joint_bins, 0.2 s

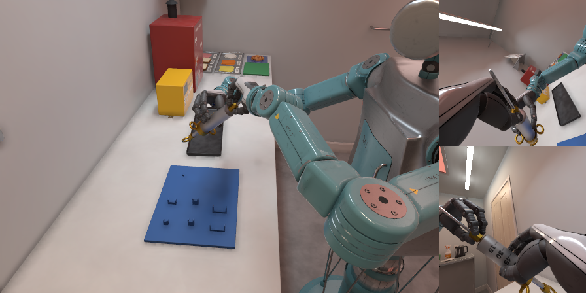R joints 51 30 -29 86 118 -48 -14, 561 -73 304, -13 92 -36, 76 33 56, 29, tips 15 21 125, 22 65 125, 4 66 125. L joints 101 38 -83 113 67 -27 21, 498 -38 362, 38 -49 -78, -24 76 -60, 10, tips 16 -36 124, 21 -61 125, 4 -60 125. Torso joints 313. Base. Camera 501 717 728, 4 -84 -54, -100 -5 1

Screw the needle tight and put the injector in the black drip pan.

136 127 124 121 128 119 130 38 128 128 128 128 128 128 128 128 128 142 123 118 115 190 127 57 0 128 128 128 128 128 128 128 128 128 128 128 128 128
